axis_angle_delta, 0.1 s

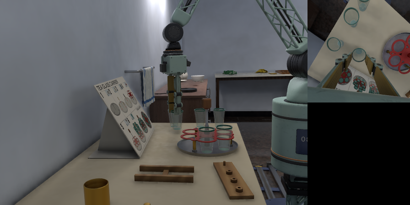R 222 -605 115, 0 0 -100, 87 50 0, 57. Camera 1535 -396 358, -96 -22 -16, -22 97 -4

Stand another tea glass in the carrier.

position: 2.2 0.8 2.8; rotation: 0.73 0.68 0.06 0.2; gripper: 5.3
